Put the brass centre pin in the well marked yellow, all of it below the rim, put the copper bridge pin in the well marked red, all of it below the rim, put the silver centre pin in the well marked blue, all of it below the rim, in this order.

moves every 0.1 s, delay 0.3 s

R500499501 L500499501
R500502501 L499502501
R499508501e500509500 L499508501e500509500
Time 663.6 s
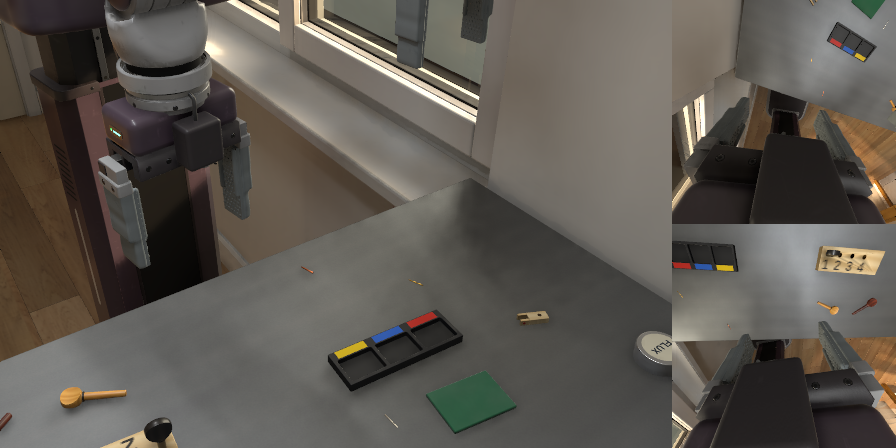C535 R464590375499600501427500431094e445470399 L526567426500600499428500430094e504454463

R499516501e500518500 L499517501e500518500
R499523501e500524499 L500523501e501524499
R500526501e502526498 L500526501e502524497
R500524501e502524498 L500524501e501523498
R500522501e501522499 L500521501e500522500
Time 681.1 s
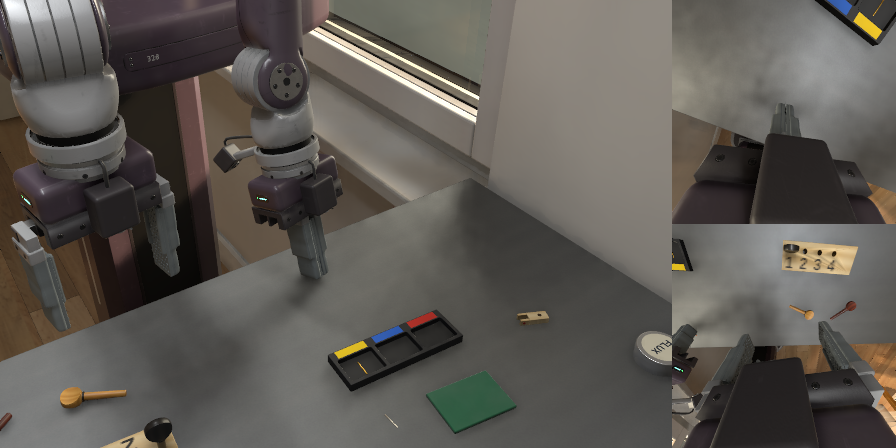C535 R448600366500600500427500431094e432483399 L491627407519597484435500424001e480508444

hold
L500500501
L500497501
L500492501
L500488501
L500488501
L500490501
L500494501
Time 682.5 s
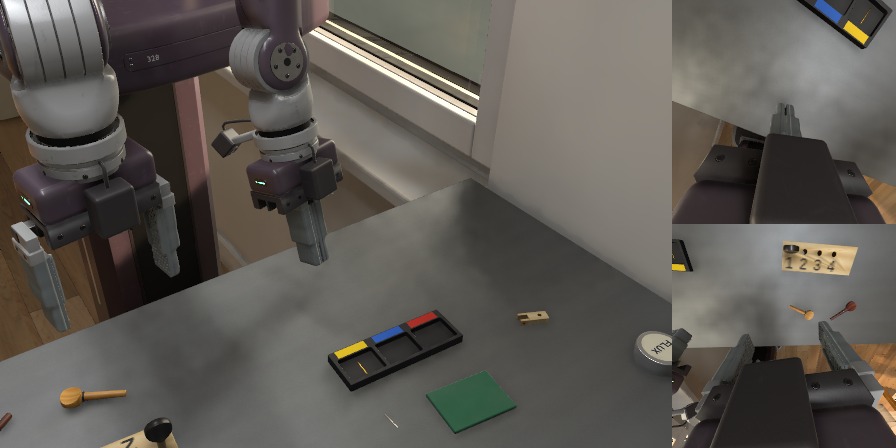C535 R448600366500600500427500431094e432483399 L491622407519597484435500424001e480503445

L520495485498497497500
L523496482497497497500
L527497479497495496500
L530497477496495495500
L531498476496495495500
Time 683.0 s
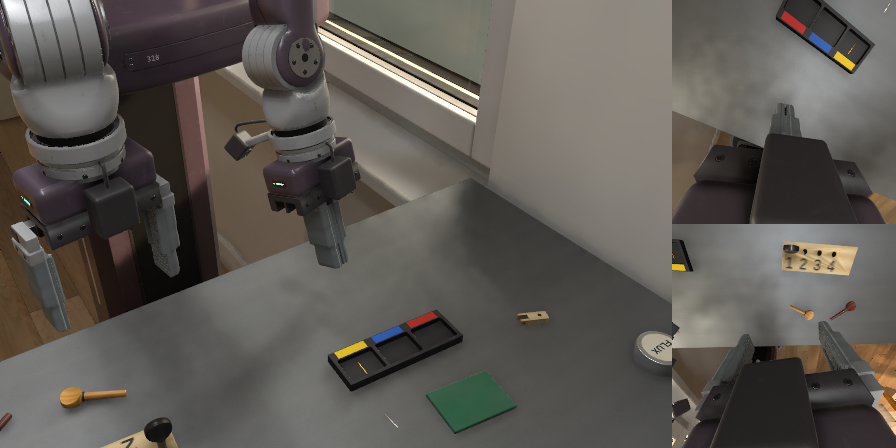C535 R448600366500600500427500431094e432483399 L498619402522596483438500421001e483503444

L531498476496495495500
L529499477496495495500
L526499480497496496500
L522500483497497496500
L518500486498497497500
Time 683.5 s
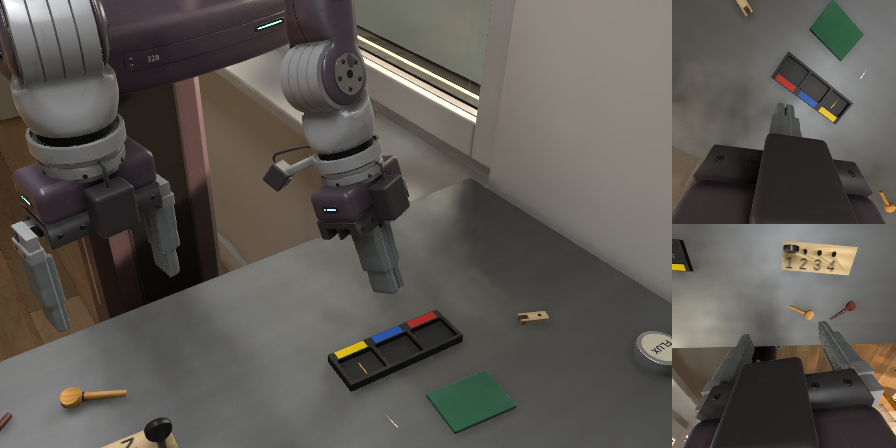C535 R448600366500600500427500431094e432483399 L513619390530593480445500416001e490508440

L514501489498498497500
L511501492498498498500
L506501496
hold
hold
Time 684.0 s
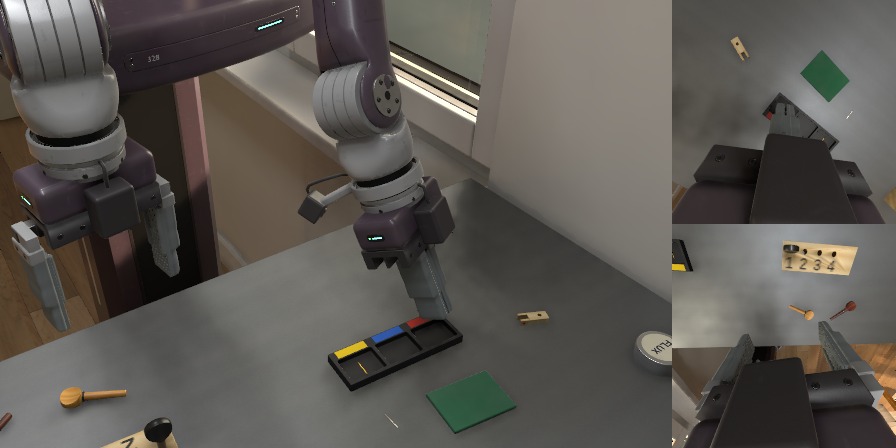C535 R448600366500600500427500431094e432483399 L524619381537590479450500413001e494514437

hold
hold
L499504501
L499509502
L499510502
L499507501
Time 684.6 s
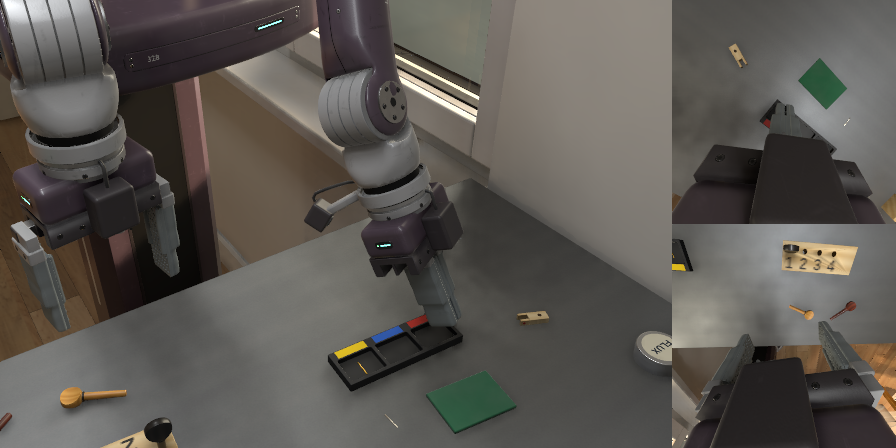C535 R448600366500600500427500431094e432483399 L526620380538590478451499413001e494515436

L500505501
L500503501
hold
L500500501500500500506
hold
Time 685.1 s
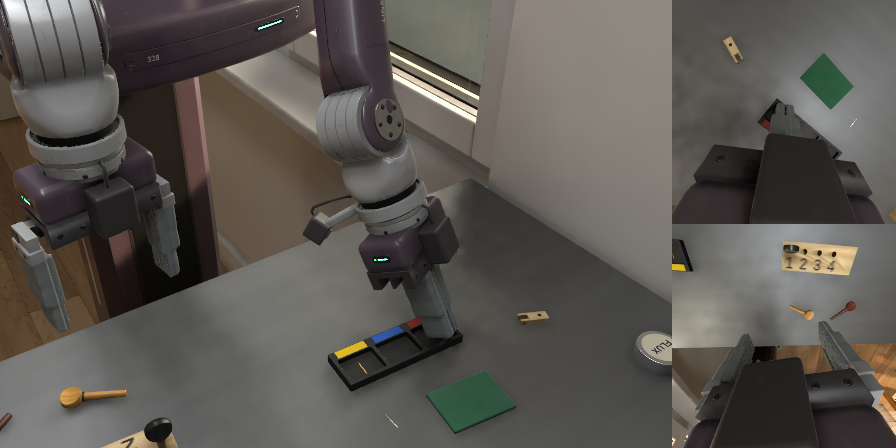C535 R448600366500600500427500431094e432483399 L525624380538590478451500413001e494519436

hold
hold
L499487500
L498476497500502501500
L493472484502507503500
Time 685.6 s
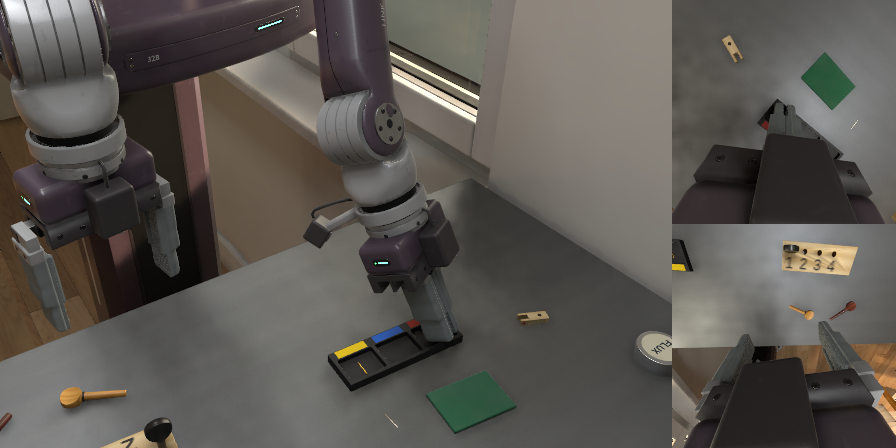C535 R448600366500600500427500431094e432483399 L525625380538590478451500413004e494519435

L487476471504512505534
L483484461505516506500
L482494458506517507504
L482505458506518507500
L483513461505517507500
